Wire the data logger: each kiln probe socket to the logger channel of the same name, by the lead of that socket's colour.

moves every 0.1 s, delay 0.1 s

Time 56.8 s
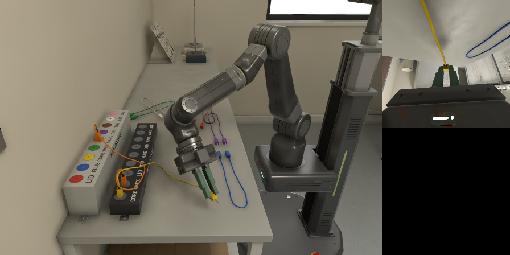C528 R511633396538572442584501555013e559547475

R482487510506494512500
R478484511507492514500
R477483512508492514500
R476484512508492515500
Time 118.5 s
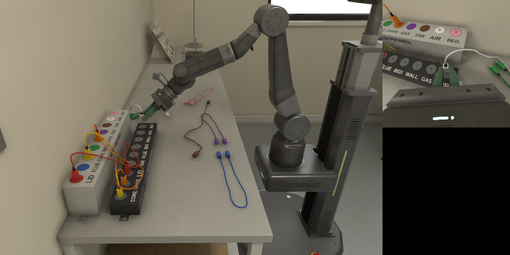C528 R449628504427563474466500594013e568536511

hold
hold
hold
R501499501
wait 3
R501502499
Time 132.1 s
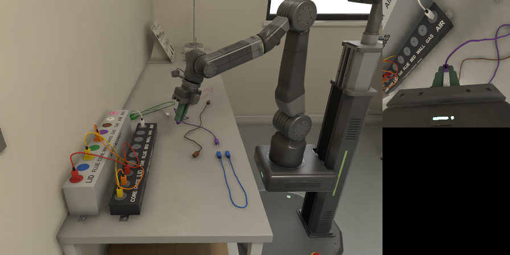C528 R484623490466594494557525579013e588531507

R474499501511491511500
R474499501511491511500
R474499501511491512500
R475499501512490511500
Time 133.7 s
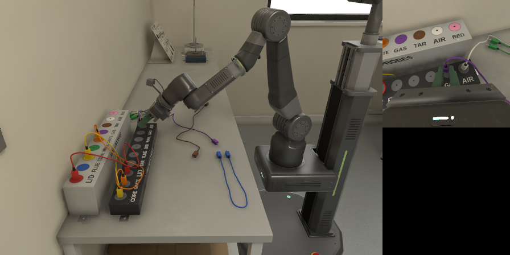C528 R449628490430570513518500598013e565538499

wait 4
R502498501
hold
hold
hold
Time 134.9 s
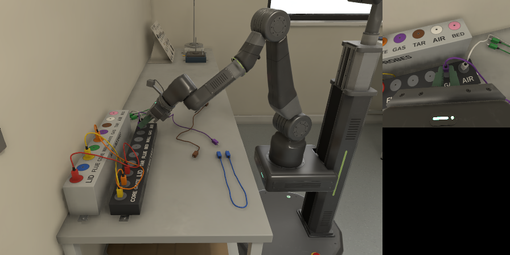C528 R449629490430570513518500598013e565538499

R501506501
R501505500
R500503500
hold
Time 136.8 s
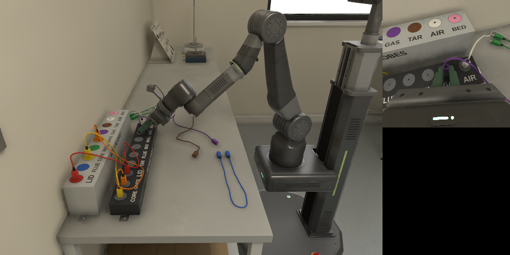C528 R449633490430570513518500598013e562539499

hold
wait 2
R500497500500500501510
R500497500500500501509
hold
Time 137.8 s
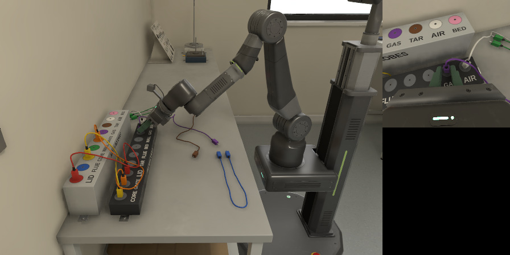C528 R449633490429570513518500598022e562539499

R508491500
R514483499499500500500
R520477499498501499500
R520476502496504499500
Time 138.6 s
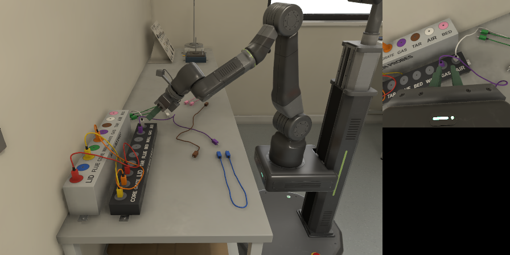C528 R458621494433574512530512595022e576534502

R500497518487512496500
R498499518487513496500
R496501518486513496500
R494502518486513497500
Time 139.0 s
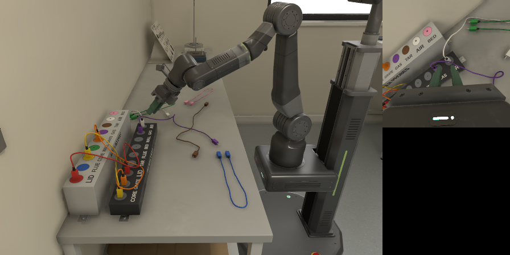C528 R458620502440579508548528583022e576534505

R494501518487513497500
R495501518487513496500
R495501518487513496500
R494501517486512496500
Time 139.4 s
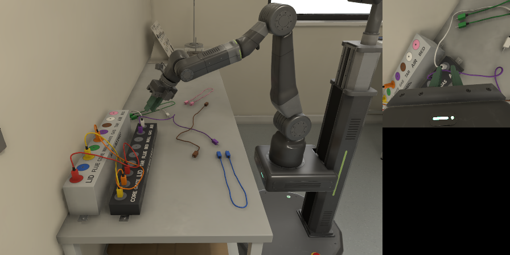C528 R455621509445583502564541565022e573535507

R494501517486512497500
R494501518487513497500
R495501517487513496500
R494501517486512496500
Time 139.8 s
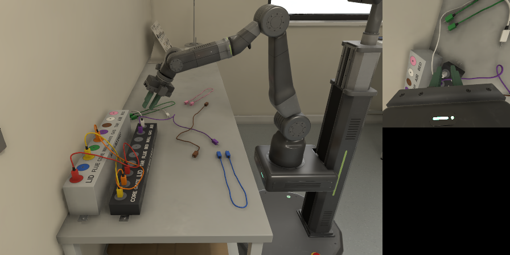C528 R452622517449586495577548543022e568536510

R494500517486512497500
R494500518487513497500
R495501517487513496500
R494500517487512496500
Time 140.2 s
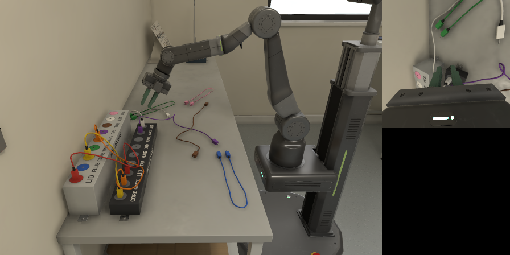C528 R449622524452587486585550517022e563538514

R494500517486512497500
R494500517486513497500
R494500517487513496500
R494500517487512496500
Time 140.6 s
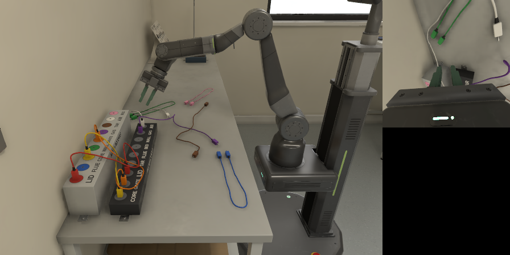C528 R446623532453585477588546490022e558540518

R494500517486512497500
R494500517486513497500
R493500517487513496500
R493500516487512496500
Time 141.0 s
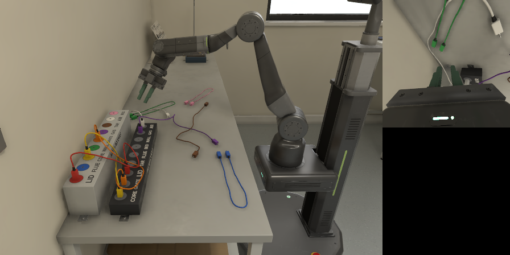C528 R443623539453582469586536465022e554543524

R494500516487512497500
R494500517486513497500
R493500517486513497500
R494503516487512497500
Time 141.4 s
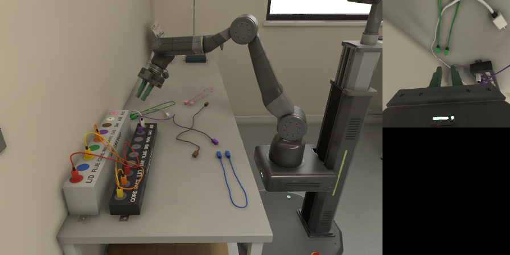C528 R440623547451578461579522443022e549546529

R495506514487512496500
R495510513487512497500
R495516513489511497500
R496517513492508498500
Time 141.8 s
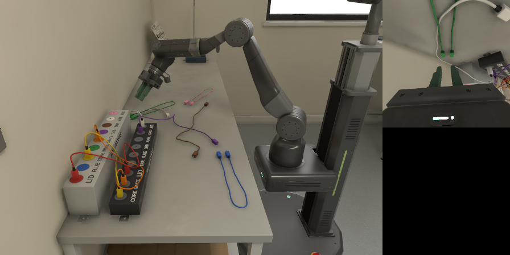C528 R437627553447572456568506427022e546550535

R497515510496504499500
R499509506
R500504503
R501500500500500500500
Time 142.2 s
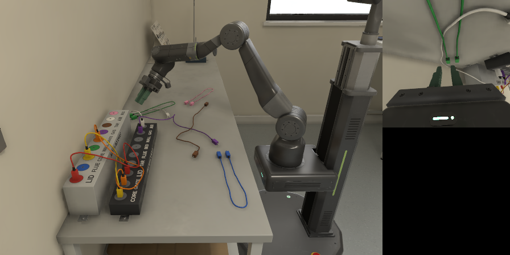C528 R436633557446571455564500423022e542553539

R501499499
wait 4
R501499499
R501499498
hold
hold
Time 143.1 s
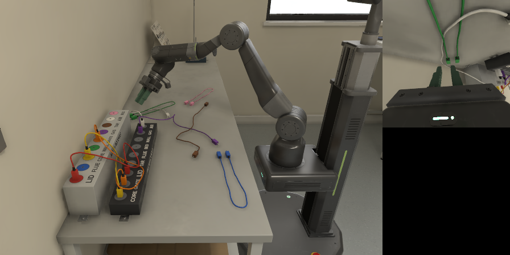C528 R436633557446571455564500423022e542553539

hold
R496503493500499500500
R489507486500497501500
R482512479500495501500
R479515476500494500500
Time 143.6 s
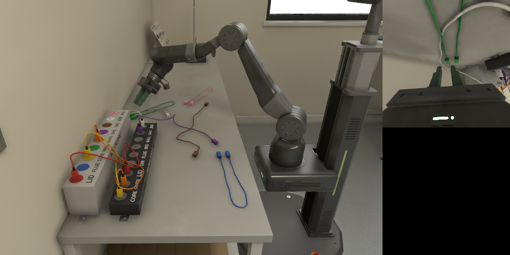C528 R434635554447571454566500425022e540555539

R484516480500495500500
R492515488500497501500
R498512496
R500508499
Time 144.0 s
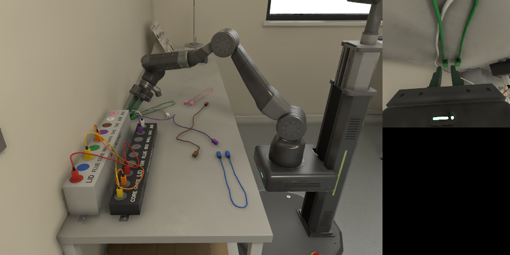C528 R427642546450570450571500429022e533560537

R501504500
hold
hold
hold
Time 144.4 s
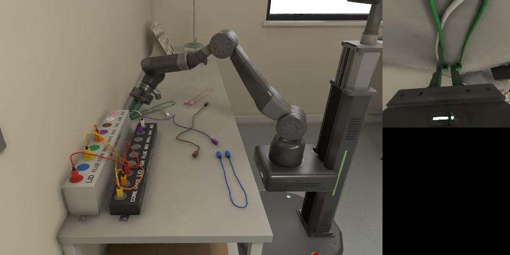C528 R427644546449570450571501429022e532561538

R501499499500500500478
hold
hold
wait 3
R500494500
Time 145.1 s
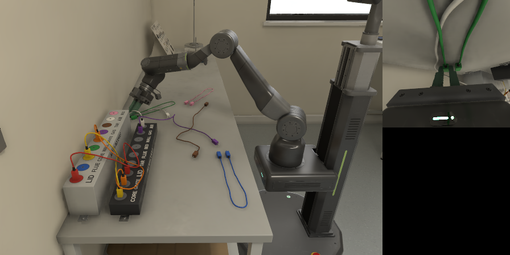C528 R427644546450570450571500429013e532561538

R500484500
R501477499
R502475499
R501481499
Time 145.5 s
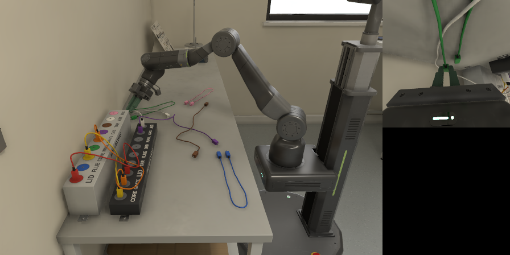C528 R427638546450570450571500429013e533560537

hold
R500498499
hold
hold
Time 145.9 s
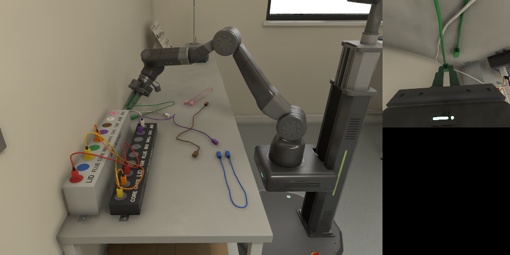C528 R426634546450570450571500429013e535558536

R503495498502498500500
R505491497504496501500
R507484494508493503500
R510479492511490504500
R511475491513488504500
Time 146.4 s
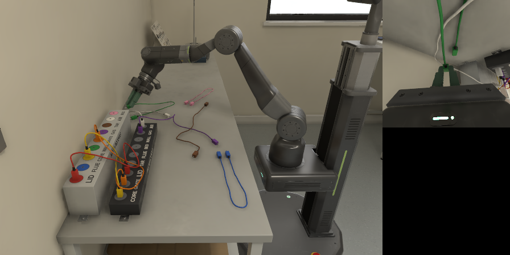C528 R428631545451572451575506434013e537556535

R511474491514487504500
R511474491514487504500
R512475490514487504500
R513478488514487505500
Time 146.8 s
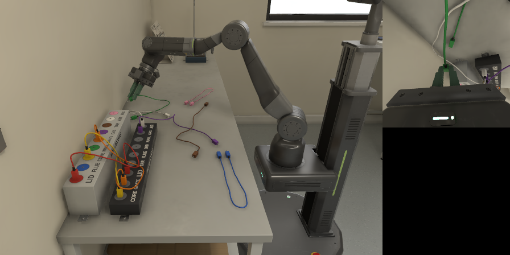C528 R432620541455579458585523452013e542551530

R514482485514487505500
R516487483514488504500
R517491480514488504500
R517494478514487504500
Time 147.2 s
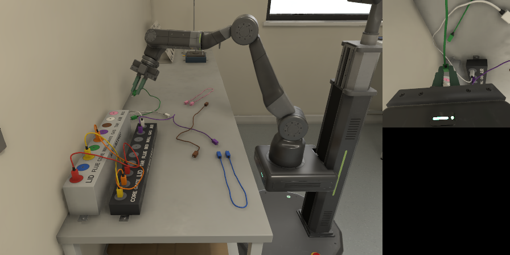C528 R438613535457584467590536475013e550545523

R517494477514487504500
R518494477513488504500
R518494478513488504500
R518495478514487505500
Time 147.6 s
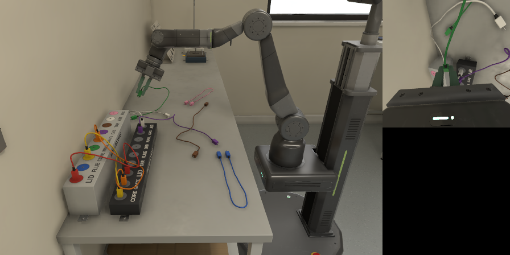C528 R445610526457587476590544501013e559540517

R517495477514487505500
R517494477514487504500
R517494478514488504500
R517495478513488504500
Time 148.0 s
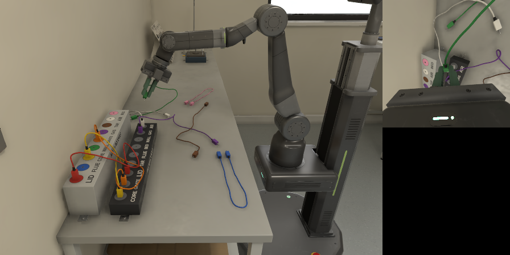C528 R453608516455588486584547527013e569536512

R517495478513487505500
R514498477514487505500
R511501476514488504500
R508505475514488504500
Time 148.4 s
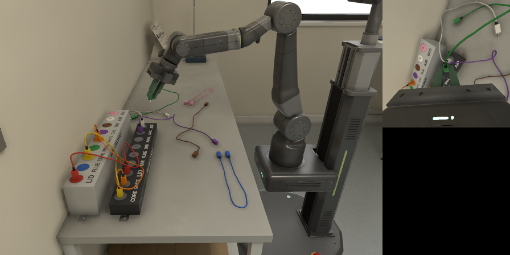C528 R459607506450587495573545552013e578533508

R507508475513487504500
R506510474513487505500
R505510474513487505500
R505509474514487505500
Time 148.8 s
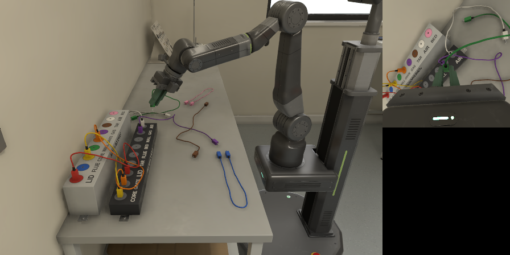C528 R462610495445584503559536573013e581533505

R505509475514487504500
R504509474513488504500
R503510475513488505500
R498510480513487505500
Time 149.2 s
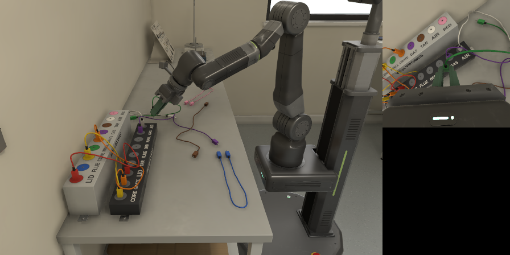C528 R464614484439579509541522588013e581533502

R490510486513487504500
R480511493512489504500
R473514498510491503500
R474516501506494502500
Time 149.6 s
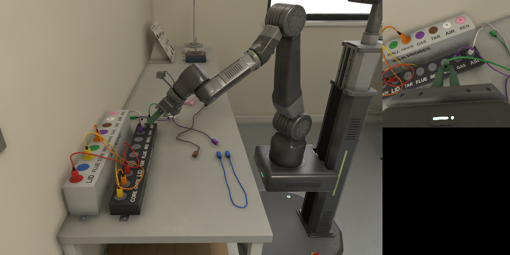C528 R459619477432572512523506597013e575535498

R479517501
R487513500501499501500
R494508501
R499503501
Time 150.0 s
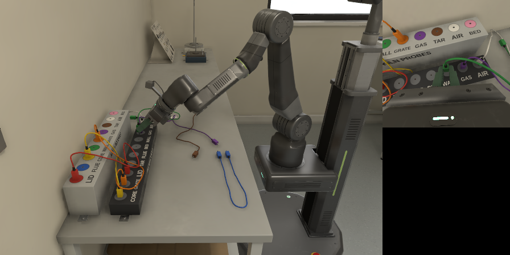C528 R450626477430570513518500598013e565539495

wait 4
R501499501
hold
hold
R501499501
hold
hold
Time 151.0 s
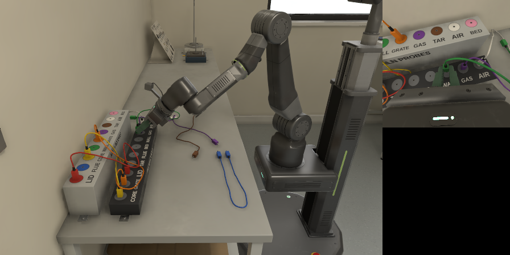C528 R449627478430570513518500598013e565539494

R501502500
R500505500500500501500
R500507501
R501507501
R501507500
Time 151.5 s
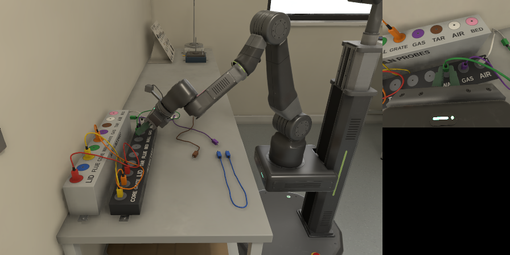C528 R449629478429570513518500598013e563540494

R501506500
R501504501
hold
hold
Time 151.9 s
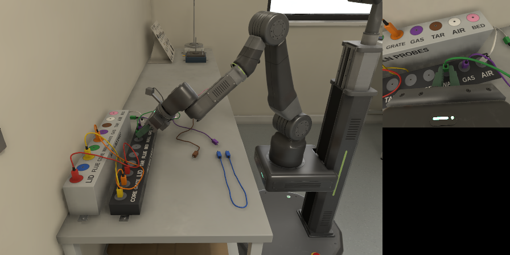C528 R449631477429569513518500598013e562540494

R500507501500500499500
R499511501500500498500
R499513501500500497500
R499515501
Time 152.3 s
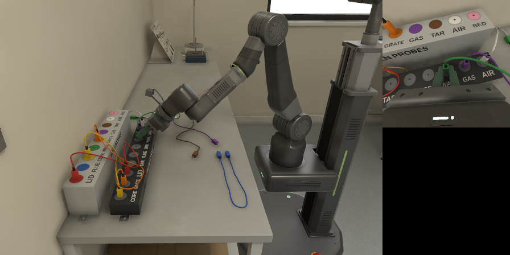C528 R449633477429570513517500598013e561540494

R499515501499500497500
R499512501
R499512501
R499511501
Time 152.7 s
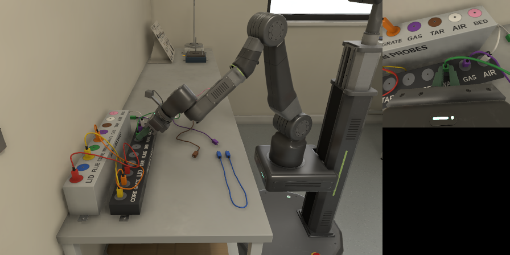C528 R449634477430570512517500598013e560541493

R500504501500501499500
R501498501500501501500
R501497501500500501500
hold
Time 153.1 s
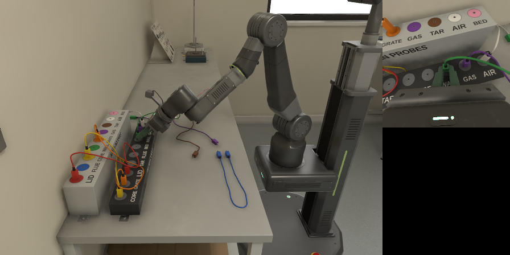C528 R449634477430570513518500598013e561541493

hold
R501496501500500501510
R501496501500500501509
hold
hold
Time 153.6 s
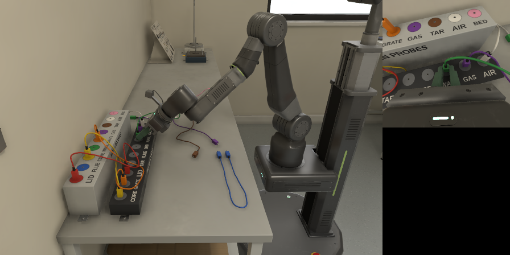C528 R449633477429570512518500598023e561541494

R503498500
R507493499
R514484499500500499500
R520476500
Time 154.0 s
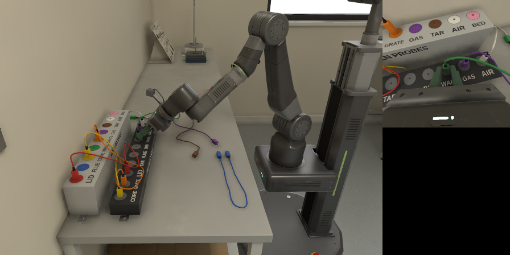C528 R450632477429569513518500598022e563540494

R521474507499501497500
R518479517498503494500
R512484526497504491500
R506488534497504488500
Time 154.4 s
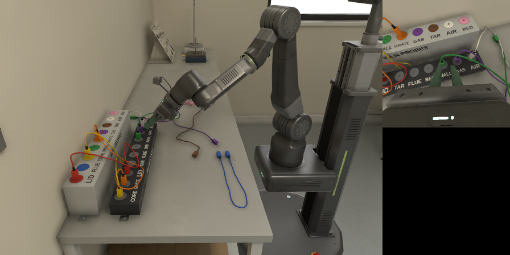C528 R458622480433573513519501598022e573535498

R500488541496504486500
R496488544495505485500
R494487546495505484500
R493486547495505484500
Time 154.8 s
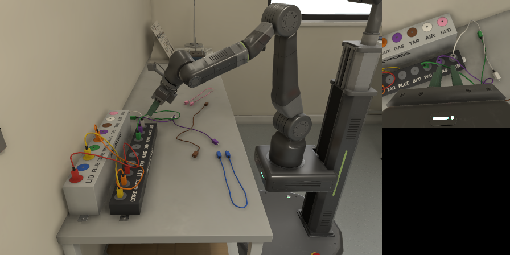C528 R459617497449585511526503597022e574535503

R493485548495506484500
R493485549495506483500
R493485549496505483500
R494485548496505484500
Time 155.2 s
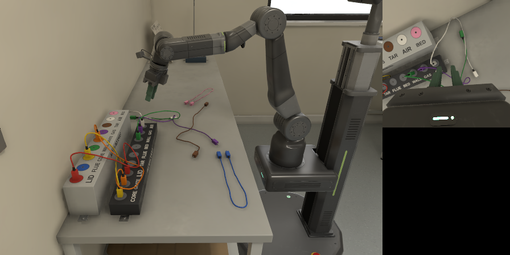C528 R455611517472596507534503594022e563538508

R495488547496505485500
R495493545496505487500
R495498538497504490500
R497502527499502494500
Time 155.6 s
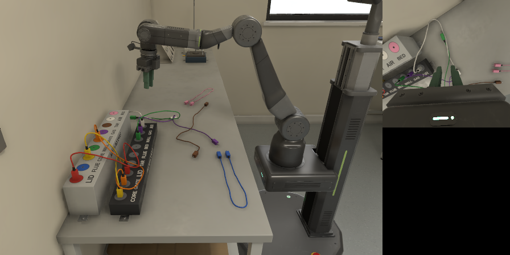C528 R452606538494600501541501591022e546547516

R499503515
hold
hold
hold
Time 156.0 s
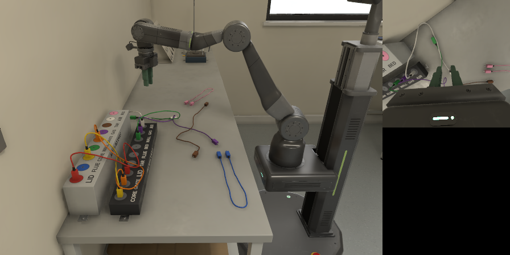C528 R451607546500600500543500590022e541551520

hold
hold
hold
R501499499
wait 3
R502503498499498499500
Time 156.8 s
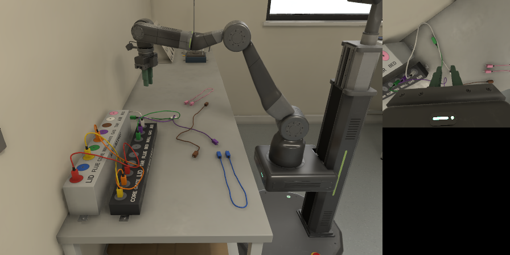C528 R451607545500600501543500590022e541551519

R505507497499496497500
R508512496499492495500
R510516494499489493500
R512519492499488492500
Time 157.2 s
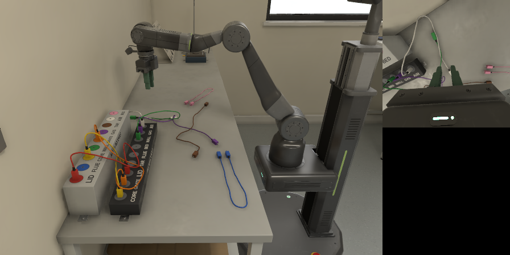C528 R454611544505600499535499594022e540551519

R513521492499487491500
R513521493498487491500
R513521493498487491500
R513521493498487491500
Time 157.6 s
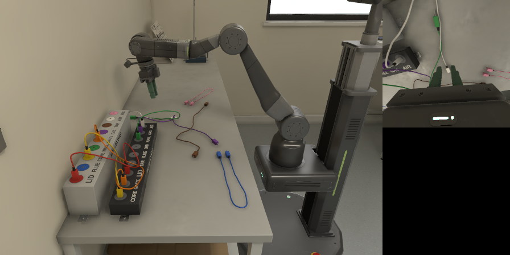C528 R459620541518598499516498599022e537553518

R512521494499487491500
R511521495499488492500
R510521494499489493500
R508516495499492495500
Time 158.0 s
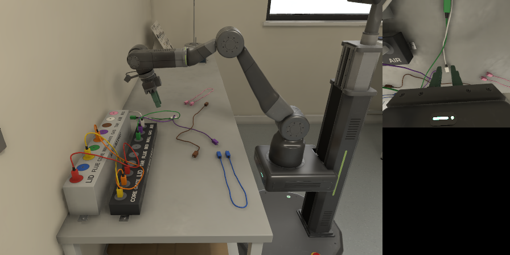C528 R463630538531595502497499600022e534555517

R506511497499495497500
R504506499
hold
hold
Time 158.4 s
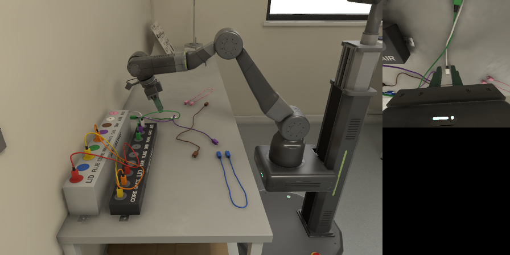C528 R465634537534594503490500600022e533557516

hold
R509503501
R518507502
R527511503
R531514503501499500500
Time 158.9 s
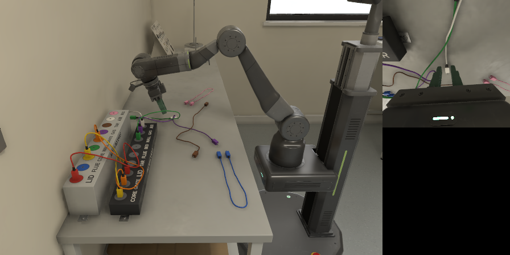C528 R470637538534594503490500600022e535555516

R524515503
R514515501
R506512501
R502508500
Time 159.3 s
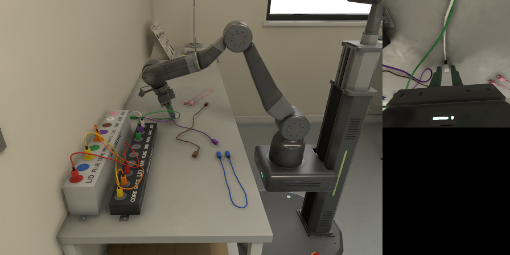C528 R479643539534594504489500599022e541550516

R500504500
hold
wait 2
R501499500500500500478
hold
